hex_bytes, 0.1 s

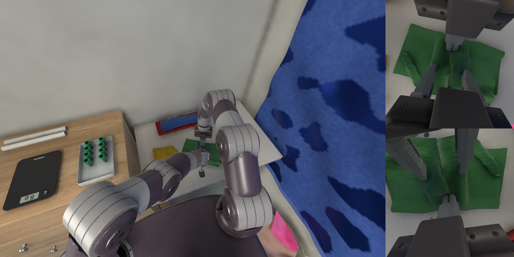R 56 805 514, -2 98 -18, -99 0 12, 2. L 49 797 444, 9 82 56, 99 0 -15, 54. Base. Head -20 52. Camera 829, 0 79 61, 100 0 0

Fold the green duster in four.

800800800800800800FFF80A8038038008008006BE800800800800800
